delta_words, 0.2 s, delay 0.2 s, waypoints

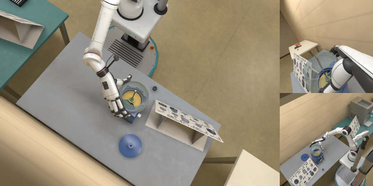R 123 1209 339, 77 64 -5, -5 -2 -100, 136, tips 18 -42 156, 30 175 158, 6 176 159, -18 176 153, -41 171 126. Base. Camera 2263, 13 95 28, 99 -14 0

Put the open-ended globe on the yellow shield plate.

R right 8 down 6 near 4 ccw 1 tipright 1t505498494i500500500m500499501r500500500l500500500 B500500500
